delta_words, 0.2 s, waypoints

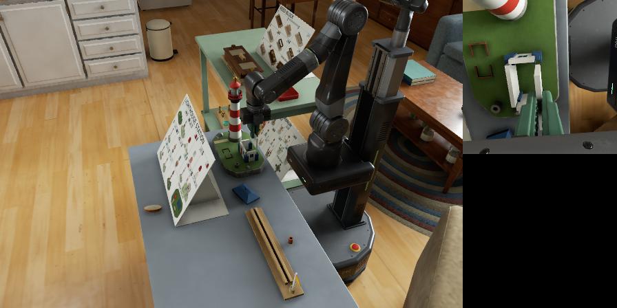R 84 867 1177, -1 100 1, 95 0 31, 5. Base. Camera 1739, 0 63 77, 100 1 0

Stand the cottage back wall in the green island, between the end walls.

R down 4 away 2 tipaway 0 close 5 B500500500
